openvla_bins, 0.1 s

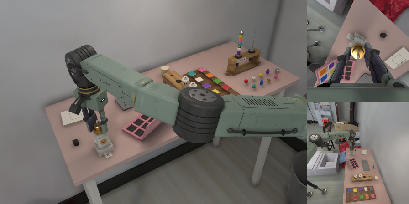R -179 78 911, 6 78 62, -88 -26 40, 36. Base. Camera 728, -7 -78 -63

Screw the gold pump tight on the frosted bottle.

128 128 128 130 157 151 0 128 128 128
